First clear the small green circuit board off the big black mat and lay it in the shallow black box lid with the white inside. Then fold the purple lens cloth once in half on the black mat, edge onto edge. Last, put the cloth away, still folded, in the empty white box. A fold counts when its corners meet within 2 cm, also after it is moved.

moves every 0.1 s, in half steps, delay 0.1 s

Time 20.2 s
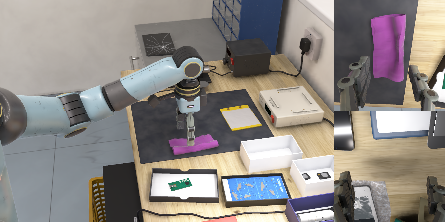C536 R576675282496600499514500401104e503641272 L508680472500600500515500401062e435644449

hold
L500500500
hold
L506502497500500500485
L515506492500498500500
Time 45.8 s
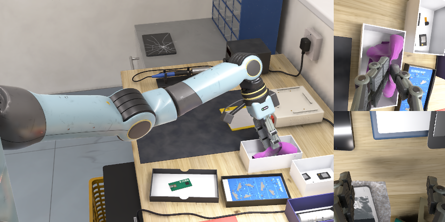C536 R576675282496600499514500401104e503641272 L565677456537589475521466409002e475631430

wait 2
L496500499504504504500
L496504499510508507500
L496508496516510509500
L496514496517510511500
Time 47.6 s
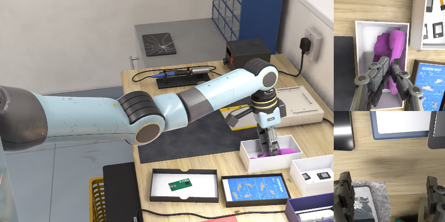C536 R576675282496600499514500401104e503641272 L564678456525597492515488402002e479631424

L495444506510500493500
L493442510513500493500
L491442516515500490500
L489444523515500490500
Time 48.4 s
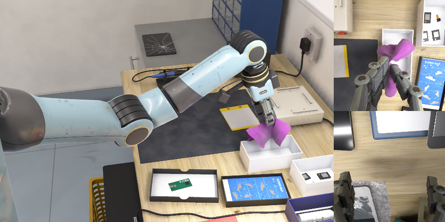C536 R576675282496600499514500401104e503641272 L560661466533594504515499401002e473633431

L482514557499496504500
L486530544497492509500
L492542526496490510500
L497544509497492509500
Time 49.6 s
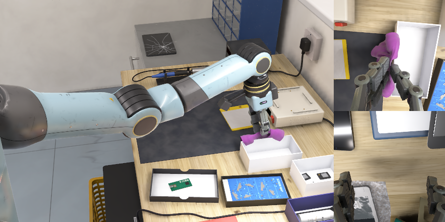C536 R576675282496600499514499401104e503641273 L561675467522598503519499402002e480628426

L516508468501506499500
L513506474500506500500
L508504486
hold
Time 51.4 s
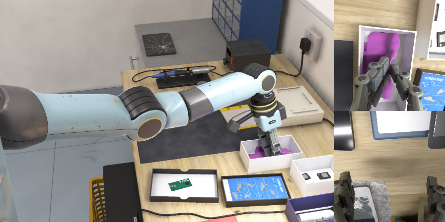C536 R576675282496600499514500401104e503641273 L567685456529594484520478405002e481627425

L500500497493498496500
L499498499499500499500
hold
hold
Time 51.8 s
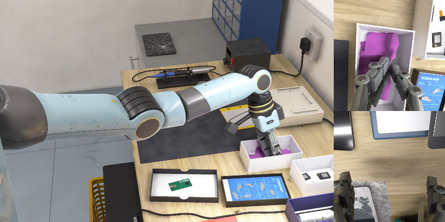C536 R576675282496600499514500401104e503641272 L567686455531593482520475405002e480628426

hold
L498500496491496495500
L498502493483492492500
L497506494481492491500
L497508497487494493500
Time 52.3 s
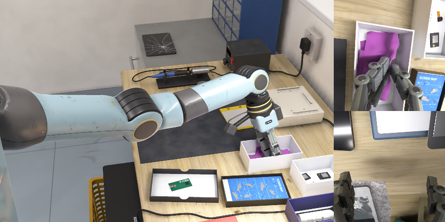C536 R576675282496600499514500401104e503641272 L567686454535591476522467408002e478630427

hold
hold
L499498499499500499500
hold
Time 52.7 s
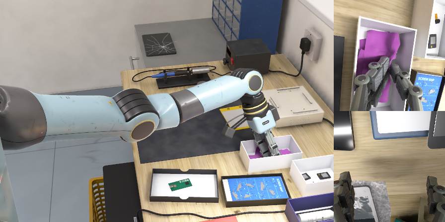C536 R576675282496600499514500401104e503641272 L566687454537589473523463410002e477631428

hold
hold
L500498503500500500510
L499498504500500500509
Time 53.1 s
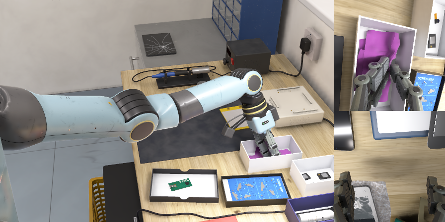C536 R576675282496600499514500401104e503641272 L566687454538588473523463410004e477631428

L497496506
L497494506501500501500
L497486506504500501500
L495478506509502503507
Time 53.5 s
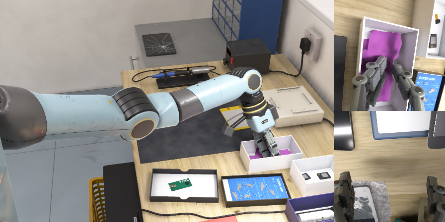C536 R576675282496600499514500401104e503641273 L566686455537589473523463410011e477630428

L490468507513506504500
L488462510517508505518
L483452512524510506500
L479448511529512510522
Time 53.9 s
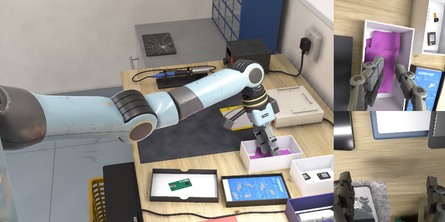C536 R576675282496600499514500401104e503641273 L564680457534592481520473406030e475633428

L478446509526512516500
L478450509521510525529
L478452506514506532500
L477456504511504535521
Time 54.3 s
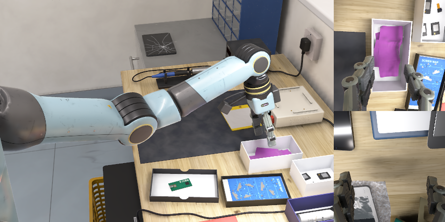C536 R576675282496600499514500401104e503641273 L560670459521598495515492402059e479629426

L480460503508502532500
L484470502506502525500
L489482500505502515500
hold
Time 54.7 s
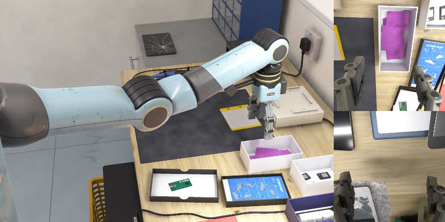C536 R576675282496600499514500401104e503641273 L556663460501600500515500401074e486618423

hold
hold
hold
L503508508501498496492
L508520515505498491478
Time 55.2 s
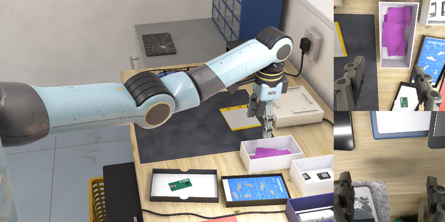C536 R576675282496600499514500401104e503641273 L556663460501600501515501401072e486618423

L509532522510500487500
L512536525514500483477
L512538528515500481500
L512540528514498483487
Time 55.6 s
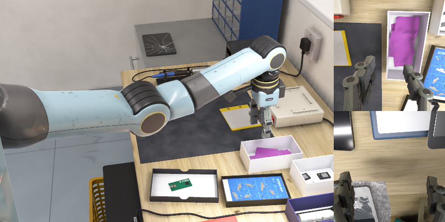C536 R576675282496600499514500401104e503641272 L559671466512599510516508402037e482626424

L509542522511500488500
L508542515508500491500
L503542508
L502542504
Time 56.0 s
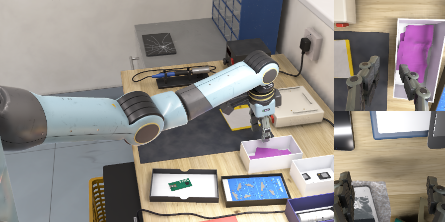C536 R576675282496600499514500401104e503641272 L560679469517597515517512402033e480631424

L500540503
L500538500
L499530499
L499524499
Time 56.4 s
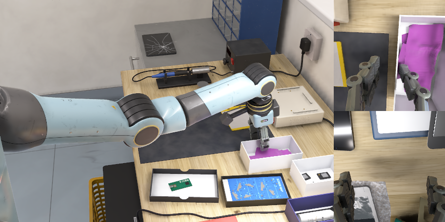C536 R576675282496600499514500401104e503641272 L560687469517597515517512402033e480631424

L496514499
L491508497
L487504496
L487504496
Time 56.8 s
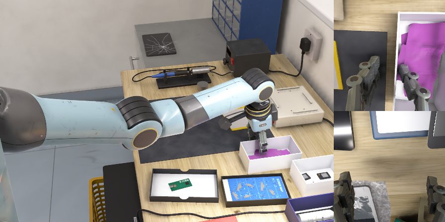C536 R576675282496600499514500401104e503641273 L559689469518597515517512402033e478634424

L491502497
hold
hold
L496500499
L494498497
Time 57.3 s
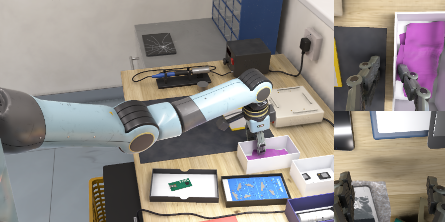C536 R576675282496600499514500401104e503641273 L558689468518597515517512402033e477635424

L490498496
L489498495
L489500495
L490500496
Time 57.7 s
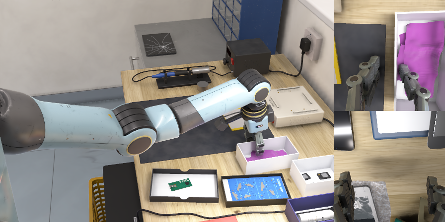C536 R576675282496600499514500401104e503641273 L556689467517597515517512402033e475638424

hold
hold
hold
L497498497
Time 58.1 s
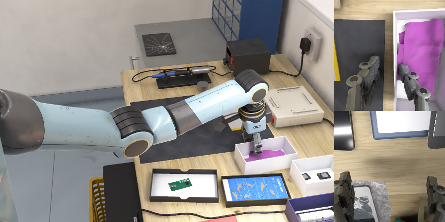C536 R576675282496600499514500401104e503641272 L556689467517597515517512402033e474639424

L493496496
L490496496
L490496496
hold
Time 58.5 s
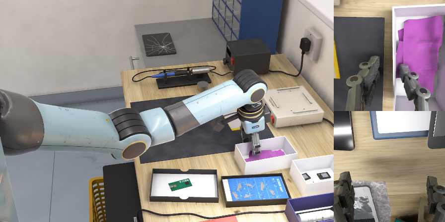C536 R576675282496600499514500401104e503641272 L554688466517597515517512402033e472641424

hold
hold
L504500501
L509500503
L509500503
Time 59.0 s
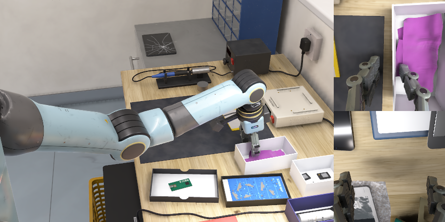C536 R576675282496600499514500401104e503641273 L555688466517597515517512402033e473640424

hold
L497500500
L491500497
L490500496
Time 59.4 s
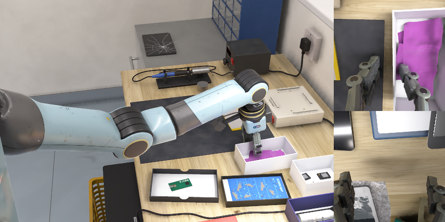C536 R576675282496600499514500401104e503641273 L555688467517597515517512402033e473640424

L491498495
L491498495
L490500496
hold
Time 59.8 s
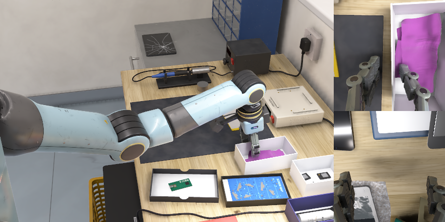C536 R576675282496600499514500401104e503641273 L553688466517597515517512402033e471643424

hold
hold
L500484500
L500470500
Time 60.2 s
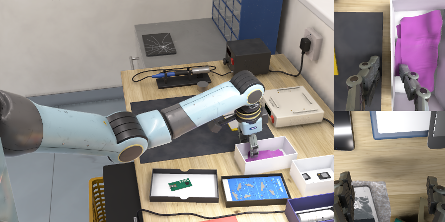C536 R576675282496600499514500401104e503641272 L553688466517597515516512402033e471643425

L500450500
L499440499500498500509
L497434494496498504500
L495438487490496510528
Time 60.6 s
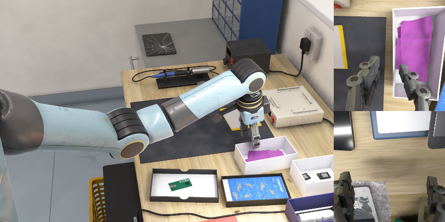C536 R576675282496600499514500401104e503641273 L553677465517598514517511402041e472640426

L494442480484494517500
L492446473479490522517
L492456476482492519500
L495468482488494516500
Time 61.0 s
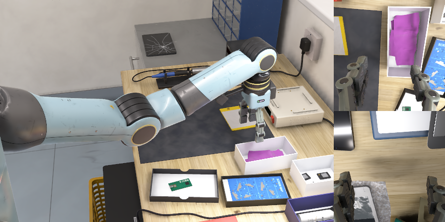C536 R576675282496600499514500401104e503641273 L551666460503600502522501402070e480629425

L495484490
hold
hold
hold
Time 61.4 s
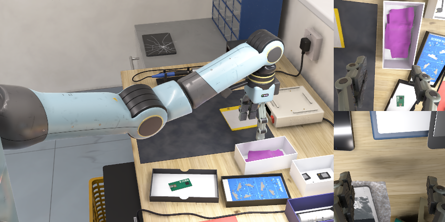C536 R576675282496600499514500401104e503641273 L551664460500600500523500403070e482626425

L502508504500500497489
L503518508500500497474
L505528513501500496500
L505530515503500494468
L505532515503500494500
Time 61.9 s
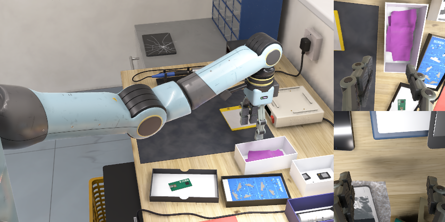C536 R576675282496600499514500401104e503641272 L552668461502600501523500403041e481627425

L505532515503500494484
L505532513504500496500
L503534511504500496500
L503538506
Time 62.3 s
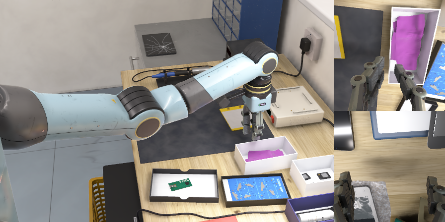C536 R576675282496600499514500401104e503641272 L553675464505600503523502403018e480628426

L502542504
L501544501
L501540501
L500532500
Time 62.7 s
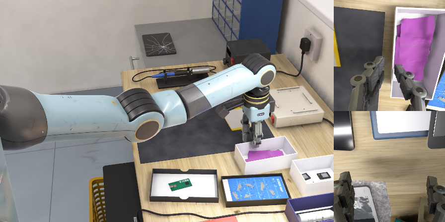C536 R576675282496600499514500401104e503641272 L554684465506600503523502403018e480629425

L500524500
L497516500
L496510499
L491504497
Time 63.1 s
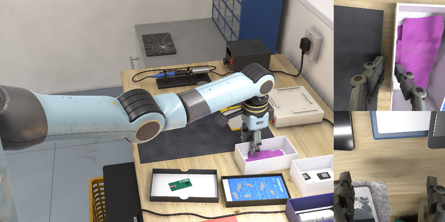C536 R576675282496600499514500401104e503641273 L554689465506600503523502403018e480629425

L489502498
L489500498
L489500498
hold
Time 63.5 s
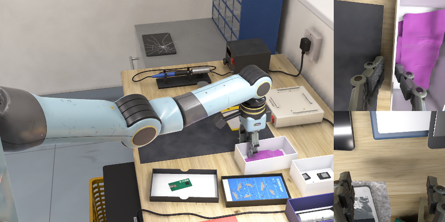C536 R576675282496600499514500401104e503641273 L551689465506600504523502403018e478633425

hold
hold
L497498497
L493500496
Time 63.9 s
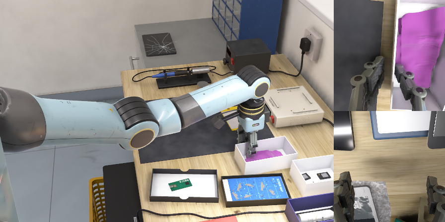C536 R576675282496600499514500401104e503641272 L551689465506600503523502403018e477634425

L490500496
L490500496
L491498495
L491498495
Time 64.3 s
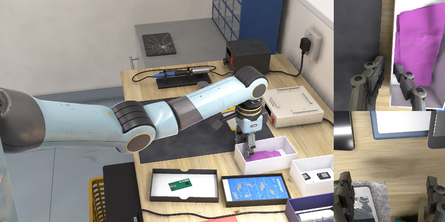C536 R576675282496600499514500401104e503641272 L549689464506600504523502403018e475637425

L491500495
L491500497
hold
L497498500
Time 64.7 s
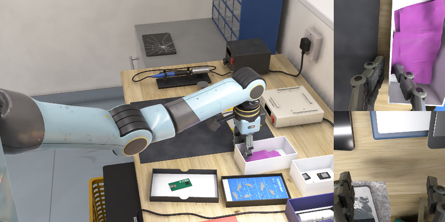C536 R576675282496600499514500401104e503641272 L548689463506600504523502403018e473639426

L499500499
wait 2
L500482500
L500462500
L500442500
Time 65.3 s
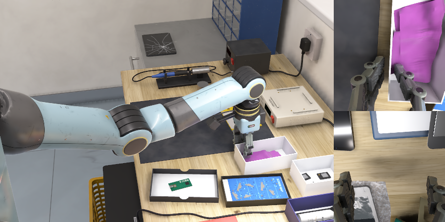C536 R576675282496600499514500401104e503641273 L548685463506600504523502403018e473639426

L501432499500500500529
L514426494497500503500
L525426491495500509540
L531438488493500510535
